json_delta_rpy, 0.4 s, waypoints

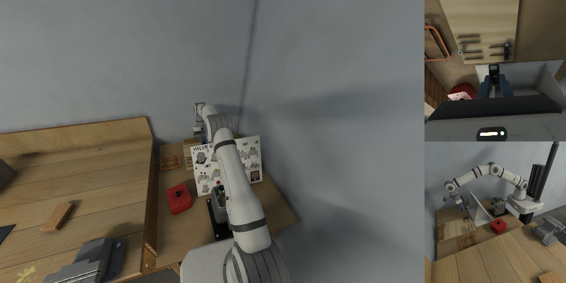R 715 34 181, -28 -2 -96, 7 -100 0, 21. Base. Camera 7 132 785, 75 -16 -64, -21 -98 0

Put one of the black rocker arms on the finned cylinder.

{"arm": {"position": {"x": -29.6, "y": -3.8, "z": 113.4}, "rotation": {"roll": 0.0, "pitch": -0.4, "yaw": 0.0}, "grip": 0.00}, "base": {"forward": -0.3, "left": 0.0, "turn_left": 0.0}}
